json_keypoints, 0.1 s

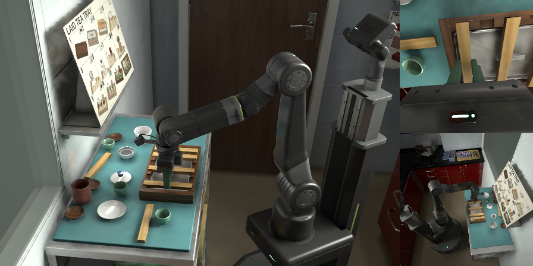R 470 -141 63, 0 0 -100, -52 -86 0, 21. Base. Camera 884 890 927, -39 -76 -52, -90 44 2
{"arm": {"points": [469.4, -141.6, 182.9, 480.4, -123.8, 63.0, 459.4, -158.8, 62.8]}, "base": [0.0, 0.0, 0.000]}

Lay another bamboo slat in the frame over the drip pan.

{"arm": {"points": [469.3, -141.5, 182.4, 484.2, -117.2, 62.5, 455.4, -165.1, 62.3]}}
